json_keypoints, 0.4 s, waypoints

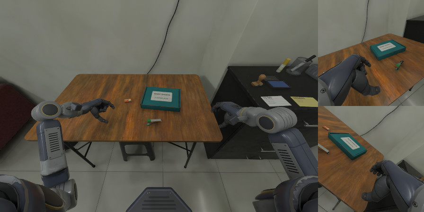R 450 -289 172, 16 12 -98, 97 16 17, 70, tips 15 4 124, 21 89 126, 4 89 125, -12 89 121, -28 91 109. L 479 256 166, 3 -50 -87, -98 17 -13, 47, tips 15 -4 124, 15 -89 125, 7 -43 75, -10 -40 66, -22 -39 60. Base. Head 0 48. Camera 111 0 638, 67 0 -74, 0 -100 0
{"right": {"points": [431.6, -303.2, 289.5, 406.5, -296.4, 164.0, 494.2, -282.2, 179.6], "thumb": [15.2, 3.9, 124.2], "index": [20.9, 89.4, 125.5], "middle": [4.2, 88.8, 125.1], "ring": [-12.4, 89.5, 121.3], "little": [-28.0, 91.4, 108.5]}, "left": {"points": [475.7, 316.4, 270.3, 446.1, 262.1, 162.1, 511.4, 250.4, 170.8], "thumb": [15.0, -4.2, 124.4], "index": [14.9, -88.8, 125.4], "middle": [6.6, -43.4, 74.8], "ring": [-9.6, -40.5, 65.9], "little": [-21.5, -39.4, 59.5]}, "base": [0.0, 0.0, 0.000], "head": [0.001, 0.838]}

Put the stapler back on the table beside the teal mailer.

{"right": {"points": [431.5, -303.6, 289.4, 406.6, -296.7, 164.0, 493.9, -282.6, 179.5], "thumb": [15.3, 4.0, 124.2], "index": [20.9, 89.7, 125.5], "middle": [4.3, 88.1, 125.1], "ring": [-12.3, 89.5, 121.3], "little": [-27.9, 91.4, 108.7]}, "left": {"points": [470.0, 354.7, 274.7, 437.8, 300.9, 167.1, 501.5, 283.9, 177.2], "thumb": [15.0, -4.7, 124.3], "index": [14.9, -89.0, 125.4], "middle": [6.4, -43.8, 74.4], "ring": [-9.6, -40.5, 66.0], "little": [-21.4, -39.5, 59.5]}, "head": [-0.002, 0.839]}
